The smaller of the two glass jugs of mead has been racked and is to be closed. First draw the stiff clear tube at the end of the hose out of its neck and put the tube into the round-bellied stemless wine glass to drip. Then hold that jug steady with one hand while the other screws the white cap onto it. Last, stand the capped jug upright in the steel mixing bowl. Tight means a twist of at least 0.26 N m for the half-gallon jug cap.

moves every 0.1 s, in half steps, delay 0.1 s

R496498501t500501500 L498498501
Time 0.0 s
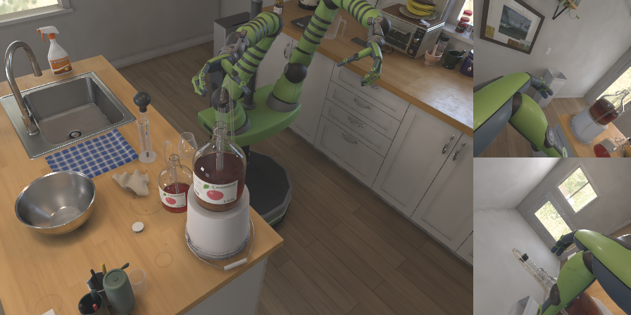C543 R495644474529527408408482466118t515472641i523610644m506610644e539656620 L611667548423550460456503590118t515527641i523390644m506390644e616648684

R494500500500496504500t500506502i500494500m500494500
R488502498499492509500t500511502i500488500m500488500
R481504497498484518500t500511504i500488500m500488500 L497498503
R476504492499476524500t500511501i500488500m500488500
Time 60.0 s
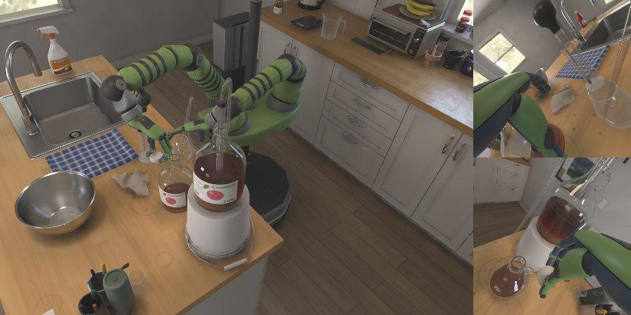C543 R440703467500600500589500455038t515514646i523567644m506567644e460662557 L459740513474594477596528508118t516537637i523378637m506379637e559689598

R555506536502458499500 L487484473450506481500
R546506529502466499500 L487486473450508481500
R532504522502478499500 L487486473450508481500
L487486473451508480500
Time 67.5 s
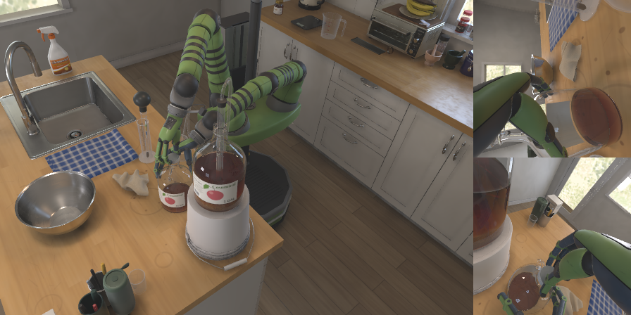C543 R452715479502600501432502427037t515516646i524568644m505568644e475645593 L452746482490564424599499487118t516531639i523388644m506387644e540711595

R500504500497598503500t501510501i499493498m500496499
R500504500497564503500t501500500i500500501m499500500
Rt501499500i500501500m499501500
Rt501499500i500502500m500502500
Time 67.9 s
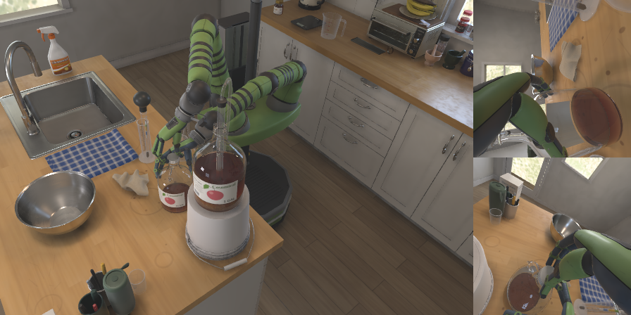C543 R452716479501600500409501459040t514514646i524569645m505569644e474647587 L452746482490564424599499487118t516531639i523388644m506387644e540711595

R499502503501506502500t501499500i500502499m500502500
R499502503t501498500i500503500m500503500
Rt501495500i500504500m501504500
R501500502t500495500
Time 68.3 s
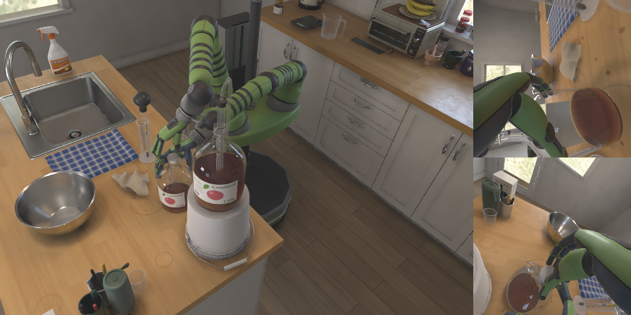C543 R452716479500600500407500462047t515510646i524572644m505572644e473647585 L452746482490564424599499487118t516531639i523388644m506387644e540711595

Rt500496500
Rt500499500i499500500
R501498504500476500500t500501500
R501498504500442500500
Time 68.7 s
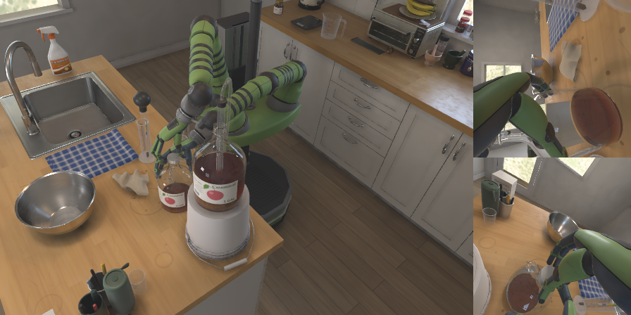C543 R452716478500600500407500462052t515507646i523574644m506574644e473647585 L452746482490564424599499487118t516531639i523388644m506387644e540711595

R500498504500412500500
R500496506497402499500
R498494505497400499500
R497494503496404500500 Lt503487505i499513502m499508500
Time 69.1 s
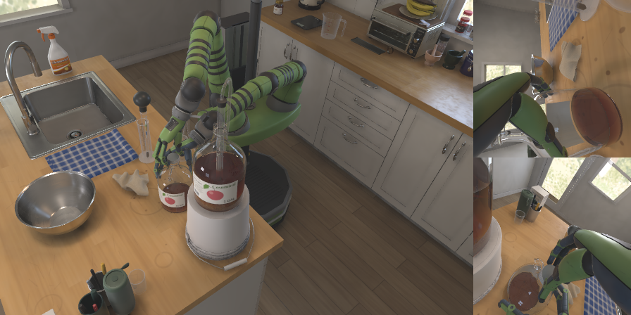C543 R452717479500600501432501427051t515508646i523574644m506574644e475645592 L452746482490564424599499487118t516531639i523388644m506387644e540711595

R495496504496408501500
R496496501498410501500
R496496501498410501500
R496496501497408499500
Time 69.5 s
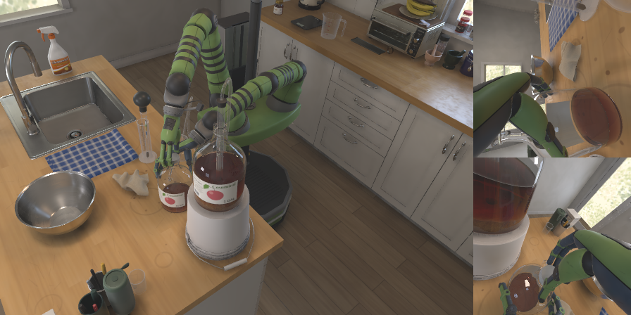C543 R451716479500600501482501402051t515508646i523574644m506574644e470646597 L452746482491564424599499487118t516531638i523388644m506387643e540711595

R497498503497408499500
R499498503497404499500
R498498501500398500500
R500498500500390500500
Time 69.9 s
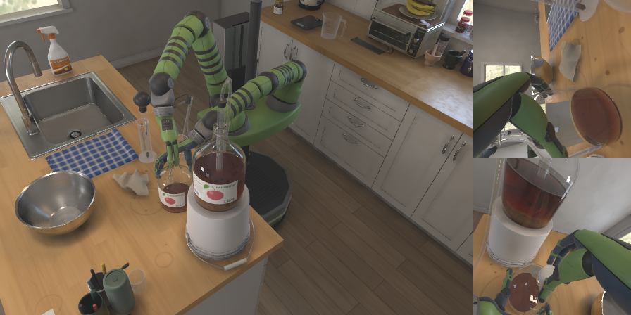C543 R451716479500600500525500403051t515508646i523574644m506574644e465648595 L452746482491564424599499487118t516531638i523388644m506387643e540711595

R500496500498380501500
R500496500497372499500
R500496500497368499500
R500496500499380498500
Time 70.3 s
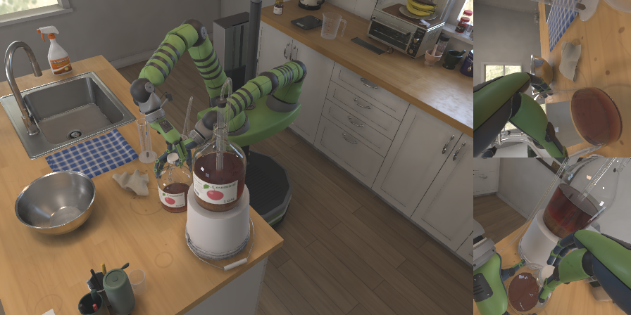C543 R451716479499600500583501445051t515508646i523574644m506574644e462652578 L452746482491564424599499487118t516531638i523388644m506387643e540711595

R500498500499418498500
hold
R500498504502482499500
hold
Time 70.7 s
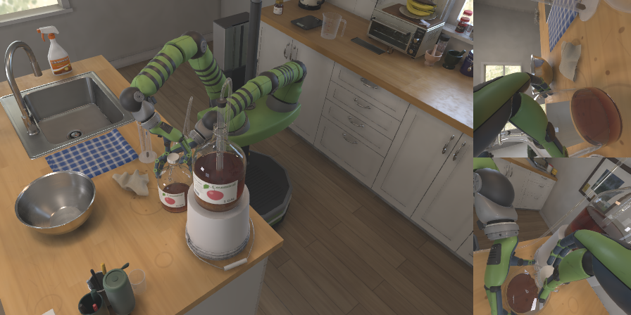C543 R451716478500600499597500477051t515508646i523574644m506574644e463656567 L452746482491564424599499487118t516531638i523388644m506387643e540711595

Lt501486505m500508500
hold
hold
hold
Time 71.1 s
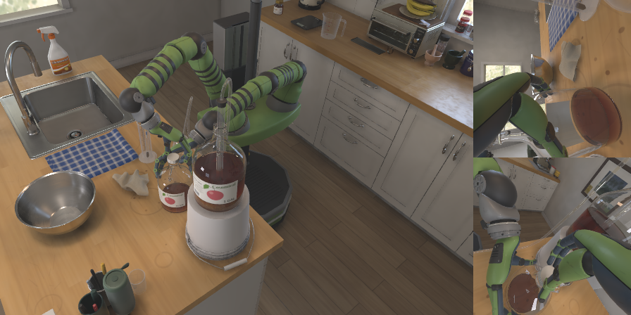C543 R451716479500600500598500478051t515508646i523574644m506574644e463656566 L452746482491564424599499487118t516533637i523388643m506386643e540711595

hold
R501500502 Lt502483507i499513502
hold
hold
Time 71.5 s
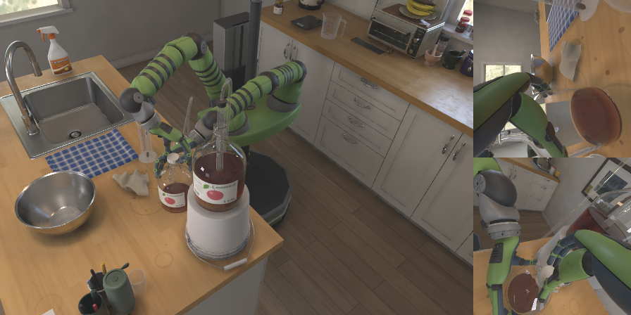C543 R451716478500600500598500478051t515508646i523574644m506574644e463656566 L452746482491564424599499487118t516532638i523387643m506386643e540711595

hold
Ri500498500m500497500
Rt500504500i500495500m500494499
Ri500495500m500494499
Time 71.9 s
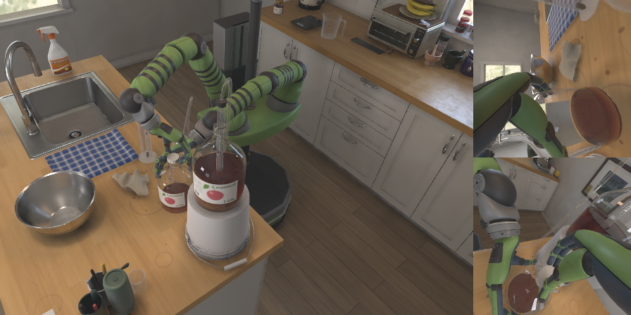C543 R451716478500600500597500478047t515508646i523571644m506571644e463656566 L452746482491564424599499487118t516532638i523387643m506386643e540711595

Rt500499500i500495500m500494500
Ri500495500m500495500
Rt500512501i500493498m500498499
Rt501530501i499486495m500495497
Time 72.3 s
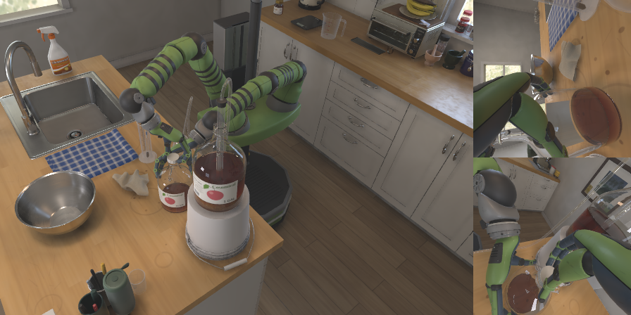C543 R451716478500600500598500478042t515509646i523567644m506566644e463656566 L452746482491564424599499487118t516532638i523387643m506386643e540711595

Rt502544499i497478491m500490495
R501498504500502500500t503542498i497476490m500488495
R501500504500532500500t503542498i497474490m500485495
R501500504500570500500
